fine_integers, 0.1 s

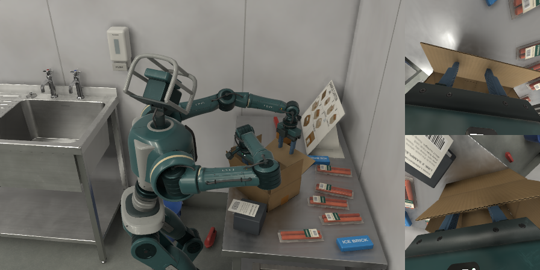R 402 -15 174, 22 10 -97, -40 92 1, 60. L 627 143 148, -6 -2 -100, 41 -91 -1, 60. Base. Camera -79 -1306 1174, 17 84 -52, 98 -22 -2
40200,-1500,17443,-5911,28422,816,5988,62731,14308,14806,30666,6580,-928,6034,0,0,0

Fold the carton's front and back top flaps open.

41062,-1079,18046,-6009,28488,755,5981,61019,13472,16306,30695,6672,-840,6030,2,2,4
